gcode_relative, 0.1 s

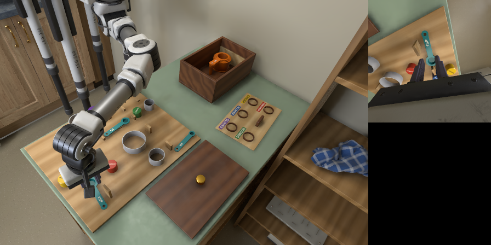R 667 -483 86, -8 3 -100, -24 -97 0, 26. Base. Camera 1053 -613 770, -37 54 -76, 78 62 7

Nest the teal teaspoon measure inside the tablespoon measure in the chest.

G91 G1 X-1.8 Y0.3 Z-4.6 A0.0 B-0.5 C0.2 S26.3
